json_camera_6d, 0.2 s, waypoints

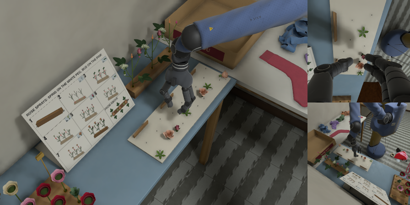R 91 12 1342, -3 80 60, 86 33 -40, 30, tips 0 -27 176, 15 26 178, -15 26 178. Base. Camera 1183, 0 -62 -78
{"arm": {"position": [0.091, 0.012, 1.342], "rotation": [0.516, -0.500, 0.695, 0.856, 0.334, -0.396], "gripper": 0.030, "thumb": [0.000, -0.027, 0.176], "index": [0.015, 0.026, 0.178], "middle": [-0.015, 0.026, 0.178]}, "base": [0.000, 0.000, 0.000]}

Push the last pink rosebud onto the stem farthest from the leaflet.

{"arm": {"position": [0.096, 0.048, 1.349], "rotation": [0.466, -0.524, 0.712, 0.885, 0.284, -0.370], "gripper": 0.030, "thumb": [0.000, -0.027, 0.176], "index": [0.015, 0.027, 0.178], "middle": [-0.015, 0.025, 0.178]}, "base": [0.000, 0.000, 0.000]}
